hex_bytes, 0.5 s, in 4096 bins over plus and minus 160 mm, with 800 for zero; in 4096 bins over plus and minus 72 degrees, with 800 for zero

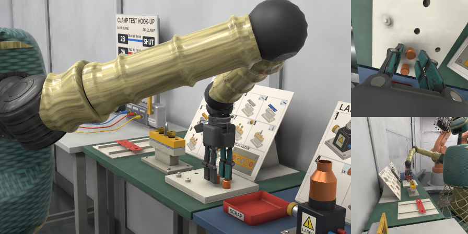R 124 471 1397, -1 100 0, 85 1 53, 39. Camera 520, 0 21 98, 100 0 0

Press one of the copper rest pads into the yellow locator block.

80080A81F7F57FA800E1C
